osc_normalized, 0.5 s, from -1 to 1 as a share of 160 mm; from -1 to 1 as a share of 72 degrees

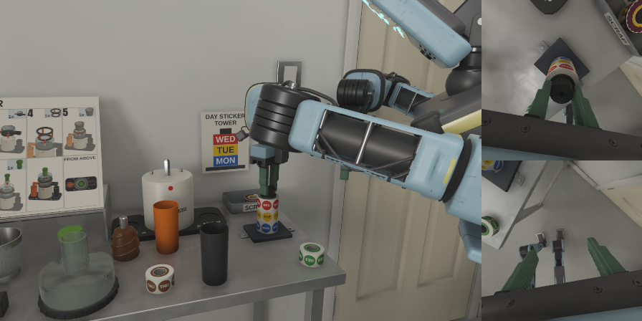R 357 -188 168, 0 0 -100, 5 -100 0, 76. L 531 -60 130, 1 1 -100, -22 -97 -1, 32. Base. Camera 222 741 434, 42 -87 -26, -90 -44 1

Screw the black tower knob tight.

[0.000, 0.000, 0.000, 0.000, 0.000, 0.000, -0.38, 0.000, 0.001, -0.005, 0.009, 0.010, -0.795, 0.65, 0.000, 0.000, 0.000]
